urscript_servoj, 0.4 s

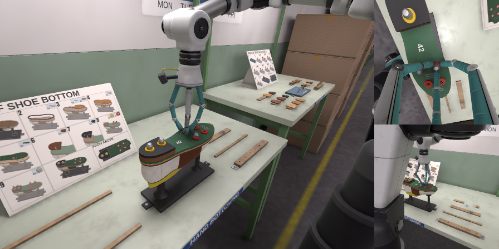R joints 99 21 -114 93 -83 69 -51, 485 5 189, 0 0 -100, 49 -87 0, 20, tips 0 -16 199, 15 8 200, -14 8 200. Torso joints 455. Base. Camera 242 495 482, 39 -80 -45, -89 -46 5
servoj([1.7263, 0.3701, -1.9931, 1.6156, -1.4449, 1.2009, -0.8858])
rq_move(226)
set_thumb([0.000, -0.016, 0.199])
set_index([0.015, 0.008, 0.200])
set_middle([-0.014, 0.008, 0.200])
set_torso([0.455])
set_base([0.000, 0.000, 0.0000])

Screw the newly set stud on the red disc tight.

servoj([1.7047, 0.3781, -1.9599, 1.6153, -1.4666, 1.2262, -1.8932])
set_index([0.014, 0.008, 0.200])
set_middle([-0.015, 0.008, 0.200])
set_torso([0.454])
set_base([0.000, 0.000, -0.0002])
